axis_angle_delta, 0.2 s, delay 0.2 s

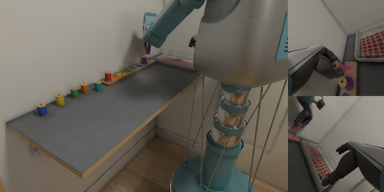R 381 -63 136, 46 -22 -86, 78 -36 51, 96, tips 16 -12 123, 21 106 124, 4 106 125. L 618 97 102, 3 -1 -100, -94 35 -3, 26, tips 16 -24 125, 22 -64 126, 5 -65 126. Base. Camera -520 757 461, 77 -43 -47, -48 -88 3

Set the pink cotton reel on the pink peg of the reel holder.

right position: 0.0 0.0 0.0; thumb: 0.0 0.1 0.1; index: 0.0 0.0 0.1; middle: 0.0 0.0 0.0
left position: 0.9 -1.5 -1.4; rotation: -0.66 -0.74 0.13 0.3; gripper: 1.1; thumb: 0.1 -1.1 -0.2; index: -0.1 0.8 -0.2; middle: 0.0 0.2 -0.1
base: 0.0 0.0 0.0
